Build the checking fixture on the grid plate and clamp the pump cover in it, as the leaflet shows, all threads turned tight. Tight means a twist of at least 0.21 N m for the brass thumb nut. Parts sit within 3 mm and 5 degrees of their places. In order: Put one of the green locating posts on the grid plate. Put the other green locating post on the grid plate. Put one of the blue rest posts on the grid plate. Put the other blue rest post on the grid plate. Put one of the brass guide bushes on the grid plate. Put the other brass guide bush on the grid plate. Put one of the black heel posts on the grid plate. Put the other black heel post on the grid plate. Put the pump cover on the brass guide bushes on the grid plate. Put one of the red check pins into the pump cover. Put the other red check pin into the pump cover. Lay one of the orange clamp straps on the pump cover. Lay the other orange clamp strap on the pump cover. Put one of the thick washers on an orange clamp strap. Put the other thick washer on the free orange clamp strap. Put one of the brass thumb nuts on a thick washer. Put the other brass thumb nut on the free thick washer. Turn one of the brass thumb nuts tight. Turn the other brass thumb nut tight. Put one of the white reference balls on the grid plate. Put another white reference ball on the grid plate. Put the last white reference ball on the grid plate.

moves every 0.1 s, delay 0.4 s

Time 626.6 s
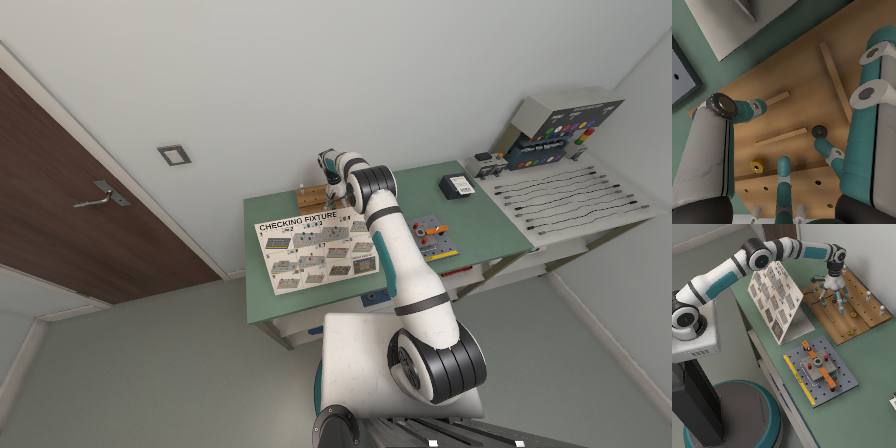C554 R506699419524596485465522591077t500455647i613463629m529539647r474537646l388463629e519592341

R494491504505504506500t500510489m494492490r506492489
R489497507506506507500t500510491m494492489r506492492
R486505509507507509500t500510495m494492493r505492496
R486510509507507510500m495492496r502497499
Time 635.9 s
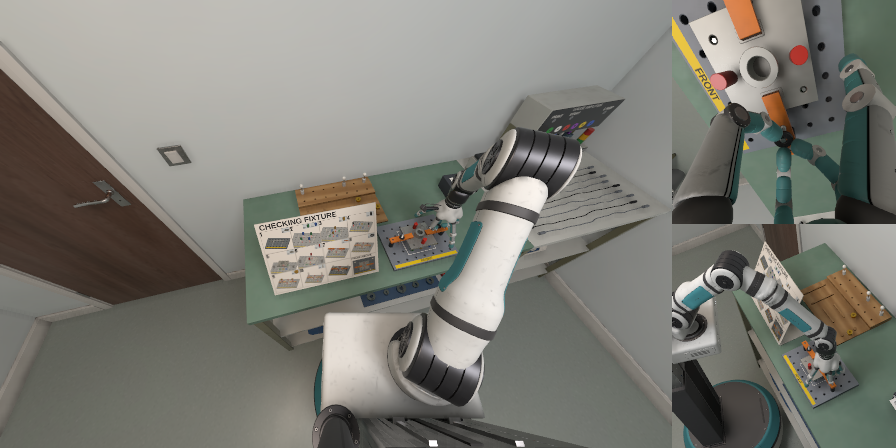C554 R606691385501600501584499555018t500483632i593470643m510513632r490514632l407469643e573557319

R500505499
R500505499
R500504499
R500503499
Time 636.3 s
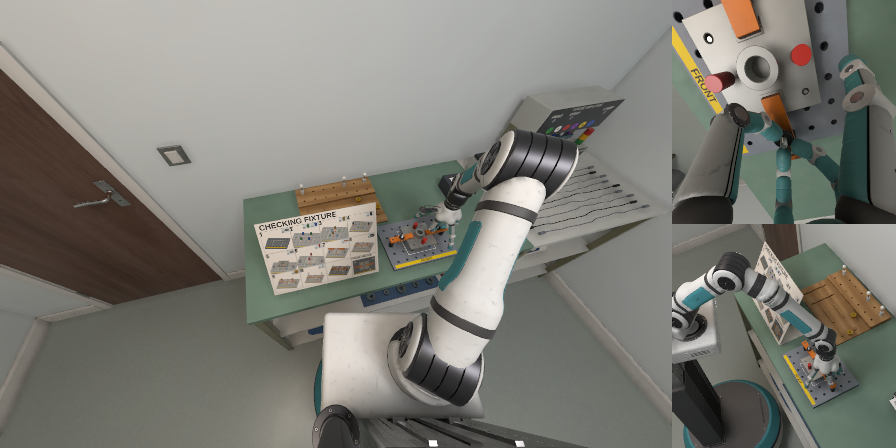C554 R606693385500600501584499555017t500483632i593470643m510513632r490514632l407469643e574558320

hold
hold
Rt500502499r501498498
Rt500501500m499500500r500499500
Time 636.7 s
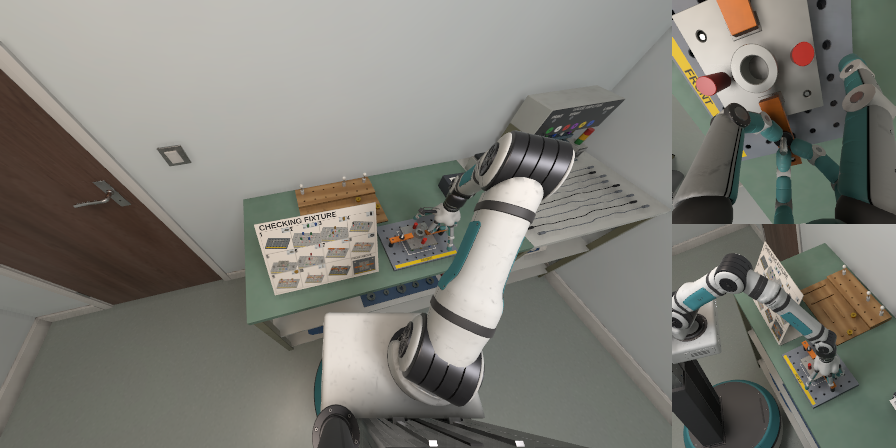C554 R606696385501600501584499555017t500483632i593470643m510513632r490514632l407469643e574560321

Rt500499500m500501500r500501500
Rm501501500
Rt500498500r499501500
Rt500498500m501501500r499501500
Rt500496500i506498497m503504500r498503500l494498497
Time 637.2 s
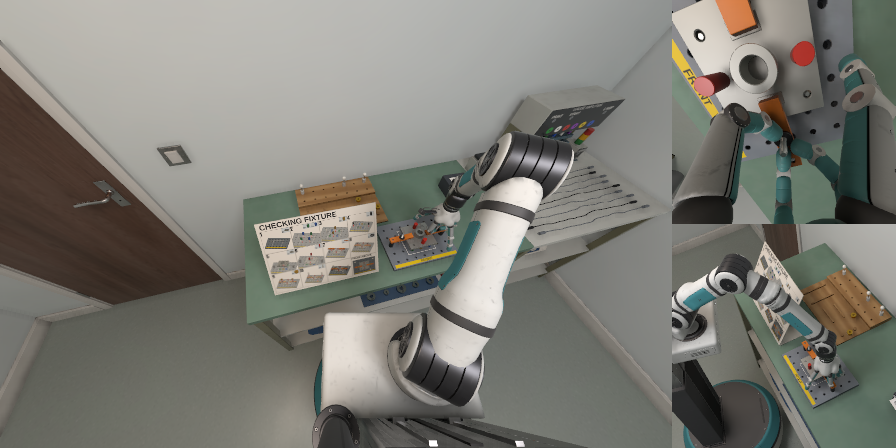C554 R606696385501600501584499555018t500483632i593470643m509513632r490514632l407469643e574560321

Rt500496500i511496493m503505500r497504500l488496492
Ri513496491m503504500l486496490
Ri512496491l490497492
Ri509497493
Ri506498495l493498494
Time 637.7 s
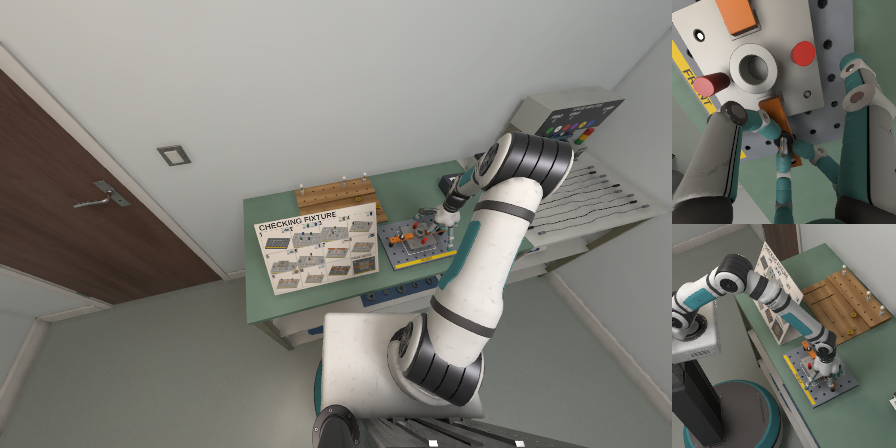C554 R606697385501600501584499555024t500480632i596469642m511516632r488516632l403468642e574560321

R500498499l496499497
R499491499i502500498l496499496
R499483500
R494475504i501500499
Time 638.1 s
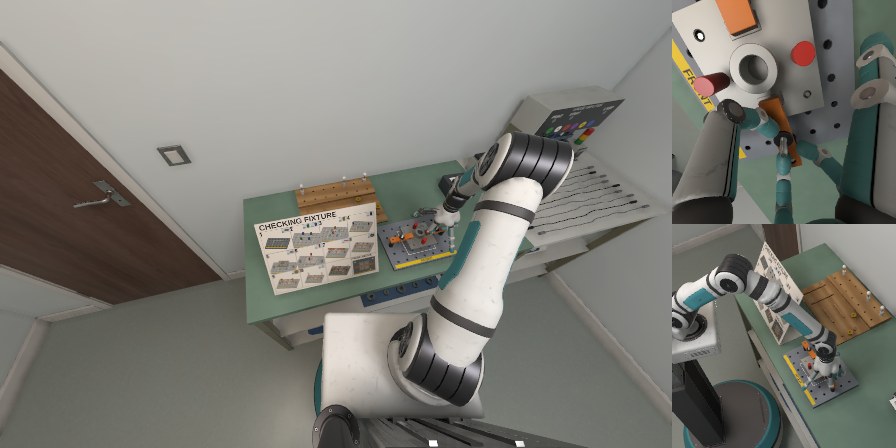C554 R606697385501600501584499555030t500478632i610464632m513519632r486518632l392465634e574560321

R488472511
R479478521
R473487529
R472495530
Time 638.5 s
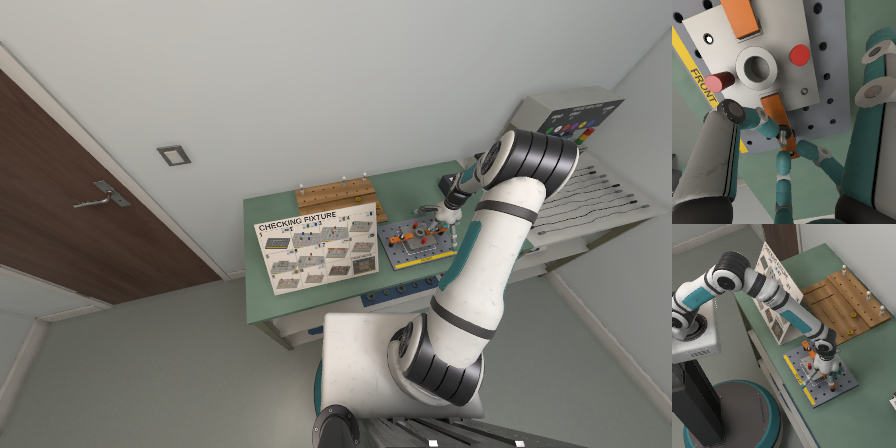C554 R605692385501600501584499555030t500477632i612464630m514519632r486518632l388464630e573558320

R475498526
R481499518
R489499511
R495499504
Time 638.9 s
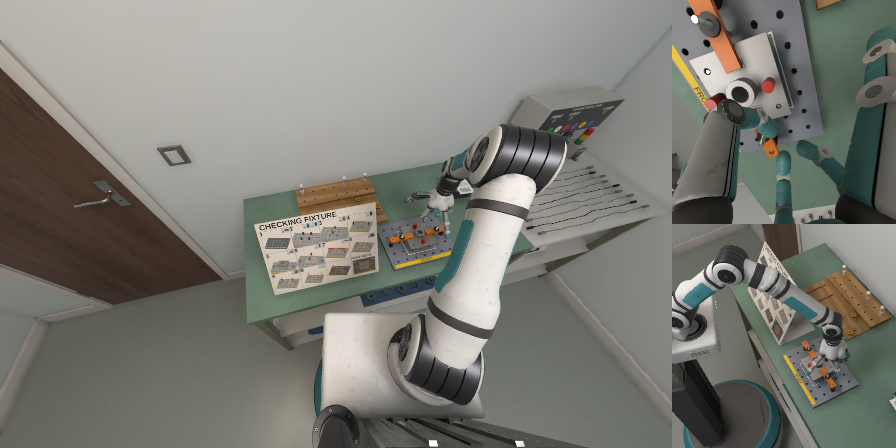C554 R598684394501600501584499555030t500477632i612464629m514519632r486518632l387464629e568556321

R499499500500500500500
R500499499
hold
Rt500499501m500500501r500500501
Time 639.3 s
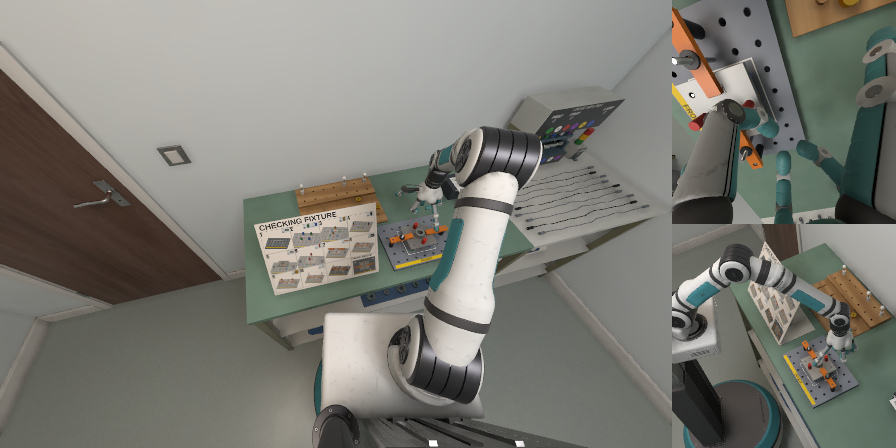C554 R589684403501600501584499555030t500477632i612464629m514519632r486518632l387464629e564559325

Rt500492507m505506507r496507507
Rt500475514m517523516r484523516
Rt500450515m529540515r471541515
Rt500446508m530542508r469542508
Rt500460500m524533499r476533499
Rt500479497m513519496r487518496
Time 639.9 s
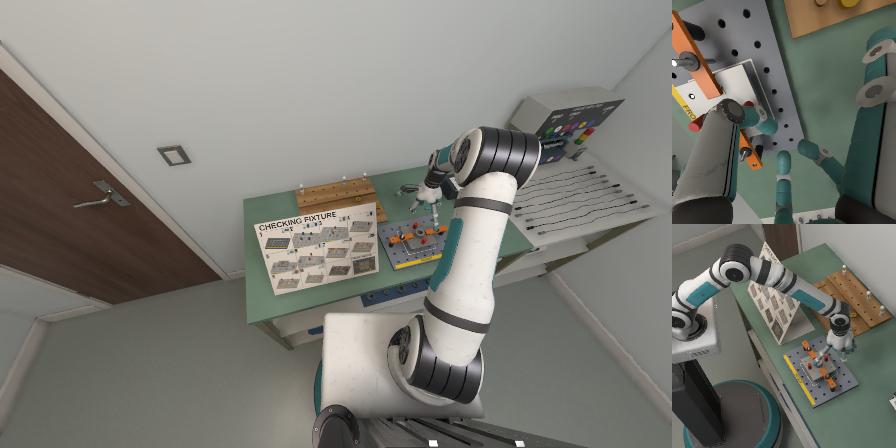C554 R589684403501600501584499555039t500473637i612464629m516522637r484522637l387464629e564559325

Rr494508497
Rt500497499
hold
R499498499t500505500m500499500r501499500
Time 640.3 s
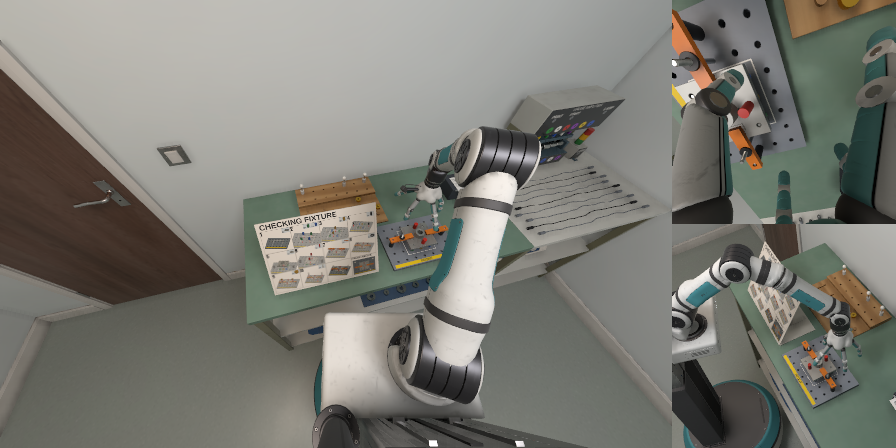C554 R589684403501600501584499555152t500415648i612464629m549568649r451568649l387464629e564559325

R495493502500501500500t500508500m497496500r503496500
R488488506500503500500t500511500m495493500r505493500
R480489511500504500500t500510500m494492500r506492500
R474493514500505500500t500508500m494491500r506491500
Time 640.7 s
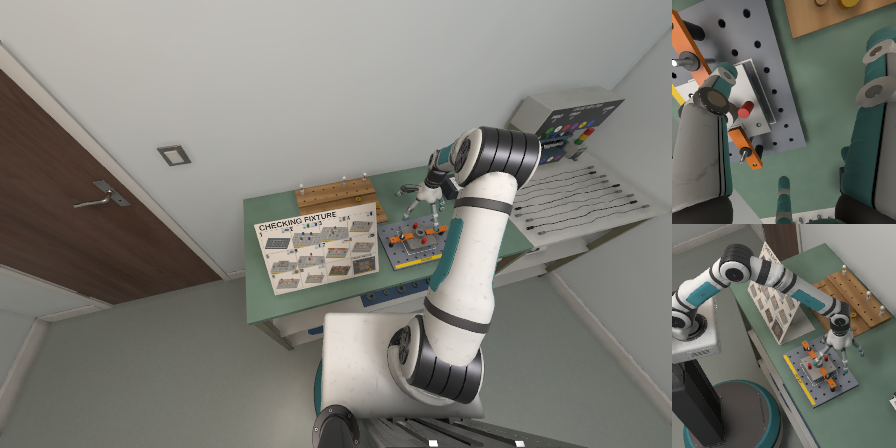C554 R589684403501600501584499555158t500410647i612464629m552573647r448572647l387464629e564559325

R471498515500506500500t500506500m494491500r506491500
R471500516500506500500t500504500m494491500r506491500
R472501515500506501500t500504500m494491500r507491500
R472501515501506501500t500506500m494491500r507491500
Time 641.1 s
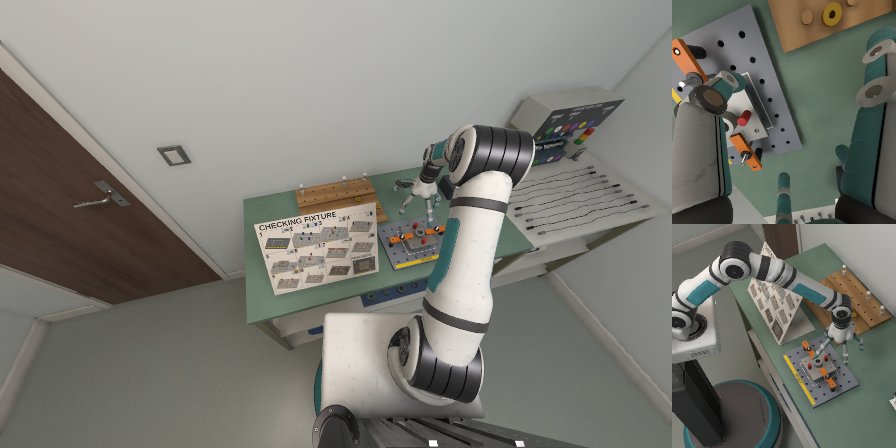C554 R582680407501600500586499551141t500423647i612464629m546564647r454564647l387464629e561559325

R472501515501506500500t500507500m493491500r507491500
R471501516500507500500t500508500m493491500r507491500
R471502516500507501500t500508500m493491500r507491500
R472502516501507501500t500508500m493491500r507491500
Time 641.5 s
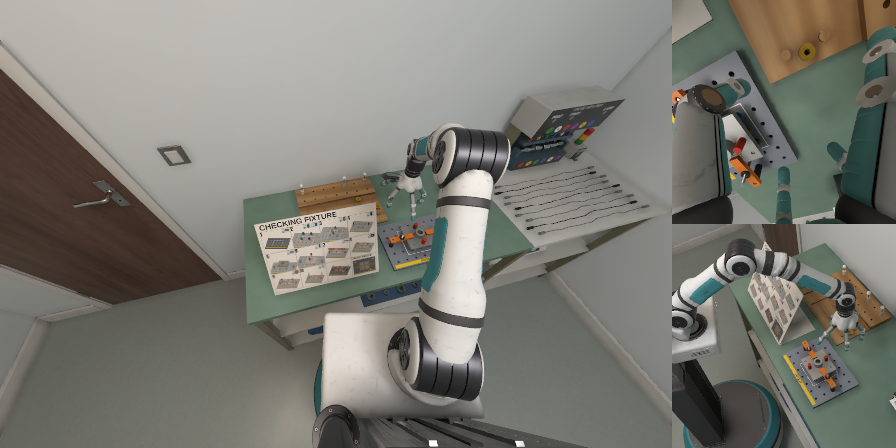C554 R570680414501600500590500543119t500429647i612464629m539554647r461553647l387464629e556562329

R472501515500507500500t500508500m493491500r507490500
R471501515500507500500t500508500m493490500r507490500
R472501515501507500500t500509500m493490500r507490500
R472501515501506501500t500510500m493490500r507490500
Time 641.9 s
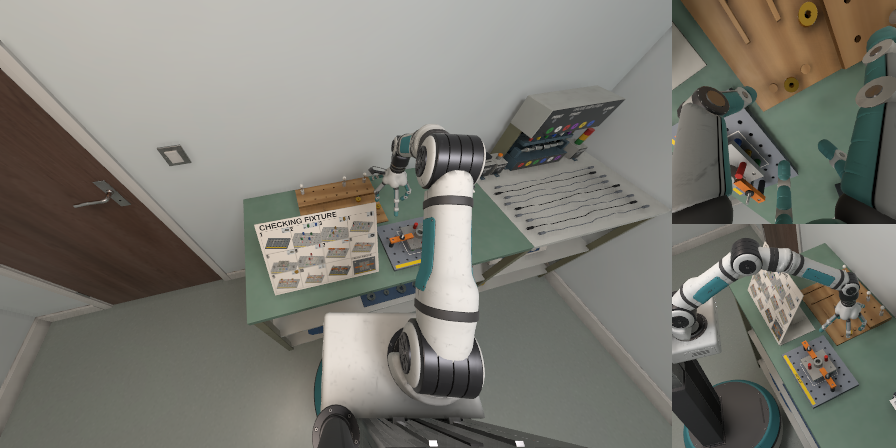C554 R557681422500600500594500533095t500439647i612464629m531543647r469543647l387464629e551567333

R472502515500506501500t500511499m493490499r507490499
R472503515500506500500t500511499m496495499r503495499
R472505515500506500500t500511500m497495500r503495500
R474507514501505501500t500511500m498496500r502497500
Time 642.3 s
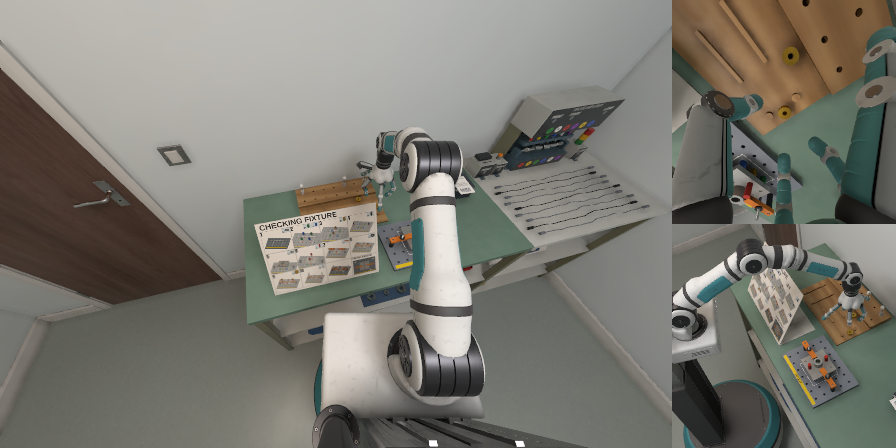C554 R544682429501600500597499523069t500450647i612464629m523532647r478531647l387464629e545573337

R480515511501504501500t500511500m498497500
R486522507500503500500t500505498i500500501m496495498r504495498l501500501
R493528503500502500500t500516492i496501503m490487493r510487493l504501504
R499529501t500502500i500499500m500501500r500501500l499500500
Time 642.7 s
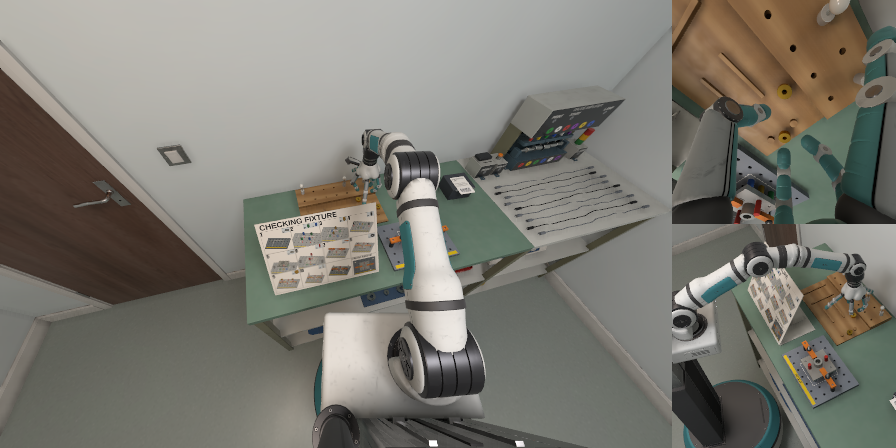C554 R532684436500600500599500514048t500463647i612464629m518524647r483524647l387464629e539582341

R502523499t500505499i499500500m498497499r502497499l501500501
R501514499t500511496i499500500m495493496r505493496l503501502
R501506499t500497502i503500498m503504502r497504502l498499498
Rt500493504i503499497r495507503
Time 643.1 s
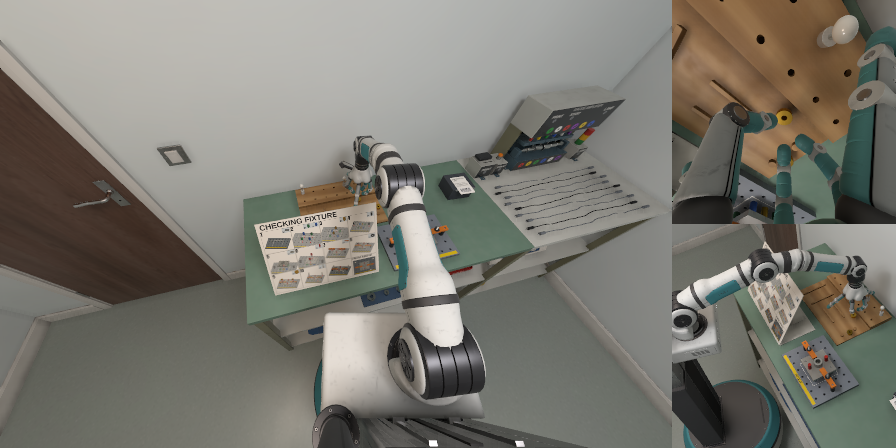C554 R526695439500600500600500510024t500478642i610464632m511516643r489515643l389464631e536593344

Rl496499496
hold
Rl499500499
hold
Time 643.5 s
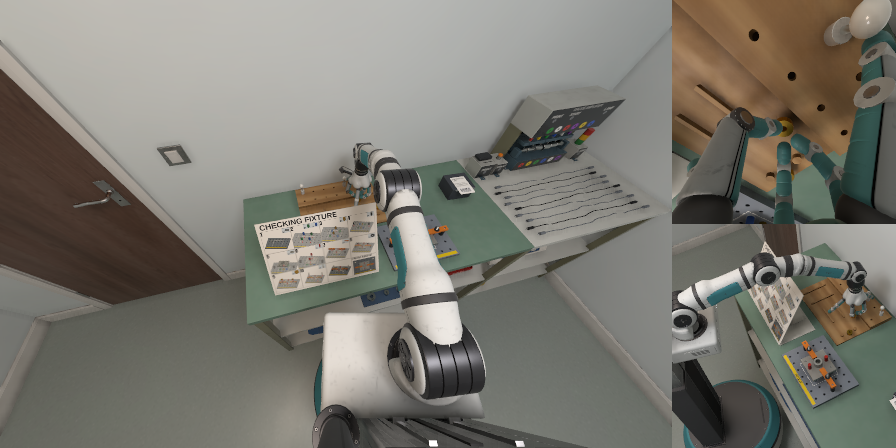C554 R526701439500600500600500510023t500480644i611464631m511516644r489515644l391464632e536598346

R501499498
R502499498
hold
hold
hold
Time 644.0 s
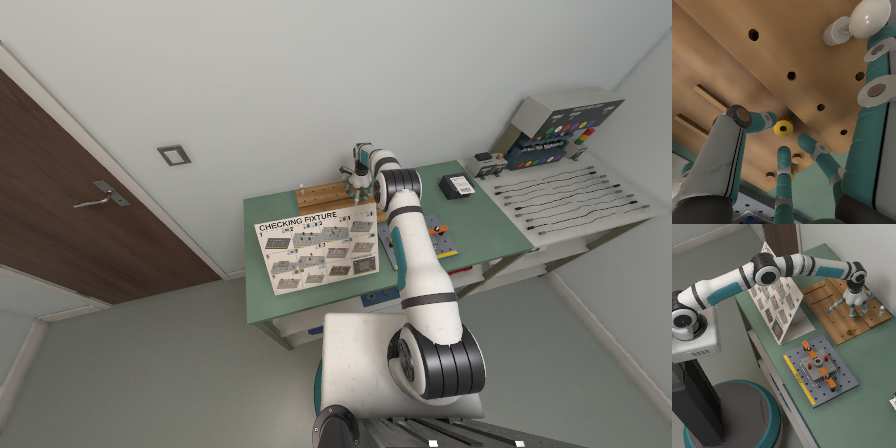C554 R526701439500600500600500510037t500473647i613463629m515521646r484522646l387463629e536597346

R501505498
R502512498
R502512498
R501509499
hold
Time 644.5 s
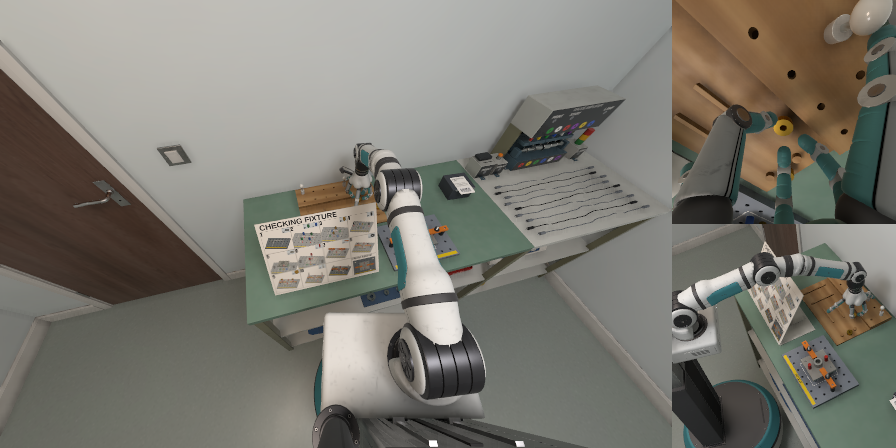C554 R527701439500600500600500510037t500473647i613463629m515521646r484522646l387463629e536597346

hold
hold
hold
Rt500502500m499499500r500499500
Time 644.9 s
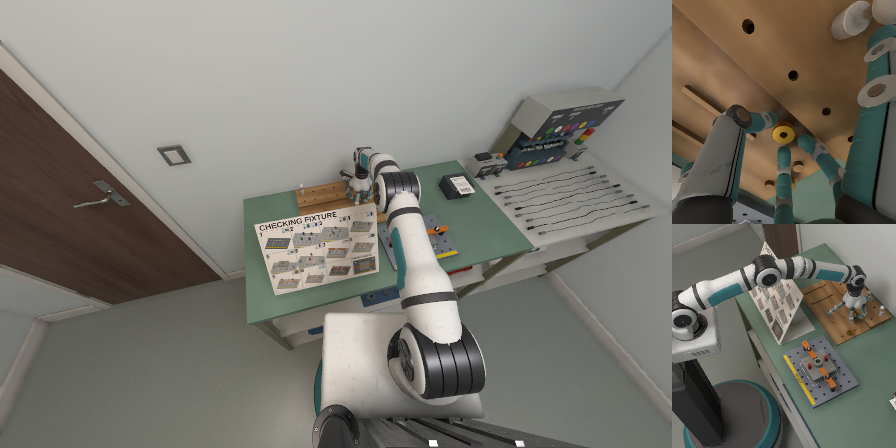C554 R527706439500600500600500510037t500473647i613463629m515521646r484522646l387463629e536600346

Rt500505500m498497500r502497500
Rt500505500
Rt500505500m497496500r503497500
Rt500504500m497496500r503497500
Rr503496500
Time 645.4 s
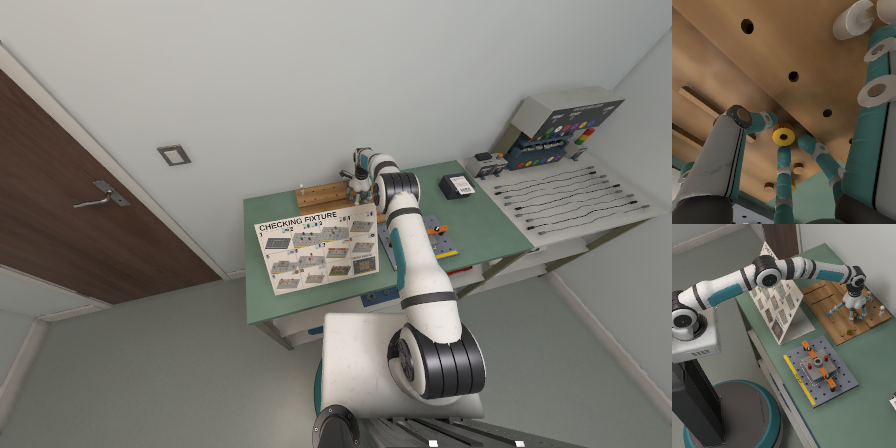C554 R527706439500600500600500510036t500474647i613463629m515521646r484521646l387463629e536601346

Rt500503498m499499499r500499499
Rt500508496i498501502m497495497r503496497l504501503
Rt500513493i496502504m494492495r505492495l506502505
Rt500513493i494502505m493490494r507491495l506502505
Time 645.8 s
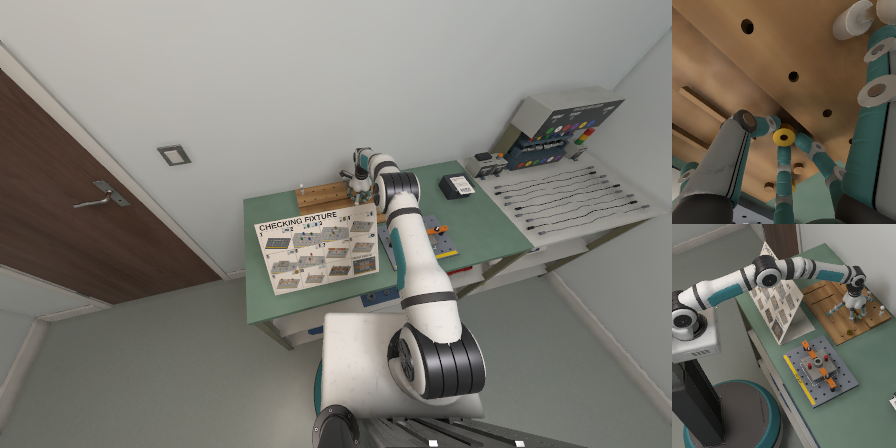C554 R527706439500600500600500510027t500480647i613463629m512517647r487518646l387463629e536601346

R501497498i494502505r507490495l506502505
R502490497i494502505m493489494l506502505
R504482494i494502505l506502505
R512479482500502500500i494502504l506502504
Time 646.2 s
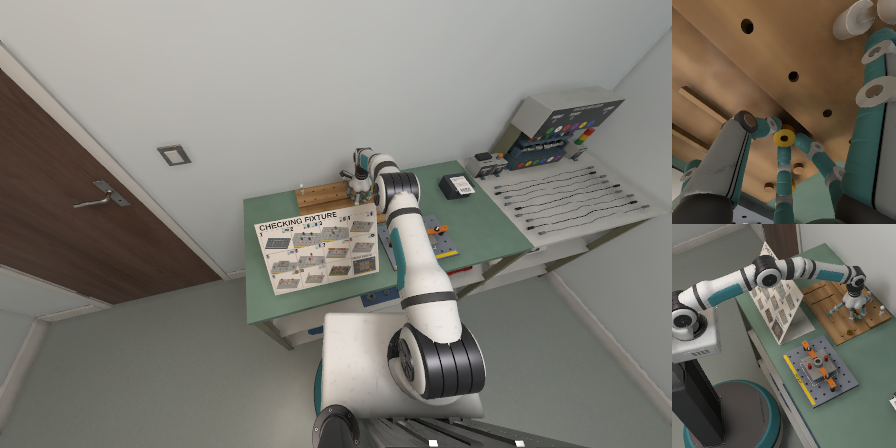C554 R527706439500600500600500510024t500482646i610464631m512517646r488517646l391465632e536601346

R521480470500503500500i494502504m493490494l506502504
R527482462500503500500i494502504l507502504
R529485458499503500500i493502504l507502504
R530488457499504500500i493502504l506502503
